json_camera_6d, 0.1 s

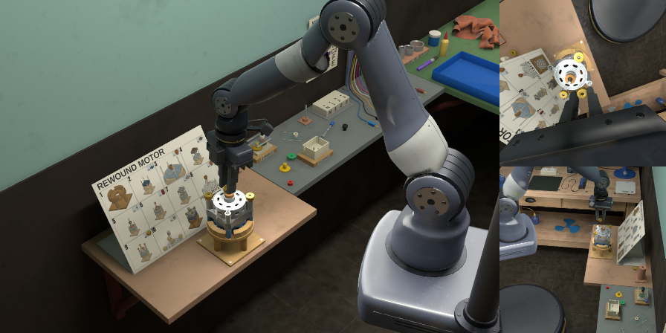R -50 42 1539, -7 82 57, 61 48 -63, 19. Base. Camera 1189, -1 -79 -62
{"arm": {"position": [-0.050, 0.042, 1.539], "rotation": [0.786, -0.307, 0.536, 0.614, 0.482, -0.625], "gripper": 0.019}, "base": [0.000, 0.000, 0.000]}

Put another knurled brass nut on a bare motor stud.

{"arm": {"position": [-0.053, 0.069, 1.537], "rotation": [0.782, -0.307, 0.543, 0.620, 0.480, -0.621], "gripper": 0.011}, "base": [0.000, 0.000, 0.000]}
